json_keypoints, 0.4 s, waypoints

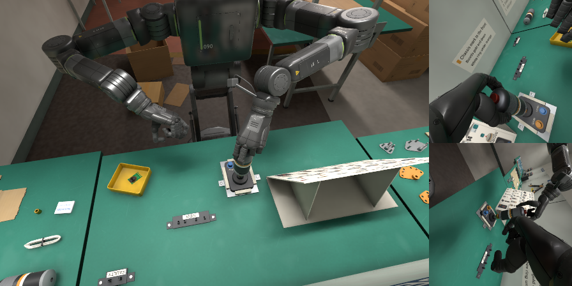R 436 -216 201, 47 2 -88, -1 100 1, 25, tips 16 20 106, 16 75 107, 7 44 74, -10 40 66, -21 39 59. L 517 4 207, 0 1 -100, -81 59 1, 50, tips 15 -12 125, 24 -77 126, 6 -77 125, -10 -41 58, -21 -39 53. Base. Camera 854 -130 734, -59 7 -81, 16 99 -2
{"right": {"points": [380.3, -217.6, 307.1, 436.8, -238.2, 200.9, 436.2, -193.5, 201.3], "thumb": [16.1, 19.6, 106.0], "index": [16.5, 74.7, 107.3], "middle": [6.5, 44.0, 74.4], "ring": [-9.6, 40.3, 66.1], "little": [-21.4, 39.4, 59.3]}, "left": {"points": [516.6, 2.6, 326.6, 488.3, 24.5, 206.8, 544.9, -17.0, 206.4], "thumb": [15.4, -12.1, 124.6], "index": [24.0, -77.1, 125.6], "middle": [6.3, -77.4, 124.9], "ring": [-9.6, -40.7, 58.0], "little": [-21.0, -39.3, 52.9]}, "base": [0.0, 0.0, 0.000]}

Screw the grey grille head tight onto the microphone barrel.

{"right": {"points": [380.0, -217.3, 307.1, 436.5, -237.8, 200.8, 435.9, -193.2, 201.3], "thumb": [16.1, 19.4, 106.0], "index": [16.8, 74.8, 107.2], "ring": [-9.6, 40.4, 66.2], "little": [-20.9, 39.7, 58.5]}, "left": {"points": [516.9, 3.8, 326.7, 508.9, 30.5, 206.7, 524.7, -22.4, 206.6], "thumb": [16.6, -45.2, 117.0], "index": [22.0, -58.6, 121.5], "middle": [6.0, -60.9, 120.0], "ring": [-10.6, -42.0, 56.3], "little": [-21.0, -40.4, 51.6]}, "base": [-0.1, 0.1, 0.000]}
